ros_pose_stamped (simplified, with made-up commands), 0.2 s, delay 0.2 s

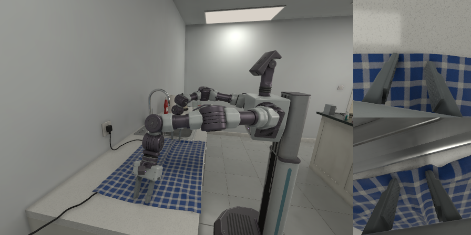R 605 -46 916, 1 21 -98, -100 0 -1, 46. L 605 567 918, 9 40 -91, 98 -21 1, 46. Camera 367 1038 1387, 20 -94 -26, -98 -21 1
right_pose: {position: {x: 0.6051, y: -0.0456, z: 0.9157}, orientation: {x: -0.702, y: 0.704, z: 0.073, w: 0.079}}
right_gripper: {position: 0.0457}
left_pose: {position: {x: 0.6049, y: 0.5673, z: 0.9176}, orientation: {x: -0.760, y: -0.614, z: -0.167, w: 0.129}}
left_gripper: {position: 0.0456}

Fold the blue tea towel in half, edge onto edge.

right_pose: {position: {x: 0.6047, y: -0.0442, z: 0.9046}, orientation: {x: -0.702, y: 0.704, z: 0.073, w: 0.078}}
right_gripper: {position: 0.0367}
left_pose: {position: {x: 0.6056, y: 0.5698, z: 0.9083}, orientation: {x: -0.760, y: -0.614, z: -0.166, w: 0.130}}
left_gripper: {position: 0.0356}
